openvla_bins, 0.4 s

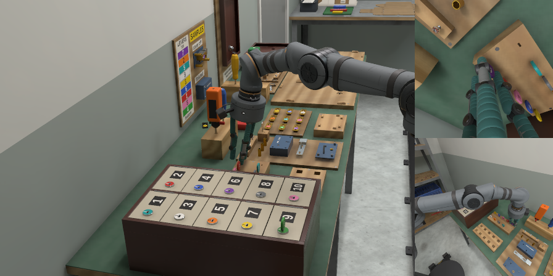R 98 58 1575, -11 88 45, 94 24 -23, 28. Base. Camera 755, -6 -91 -41

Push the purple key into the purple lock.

125 100 110 128 128 128 48 128 128 128
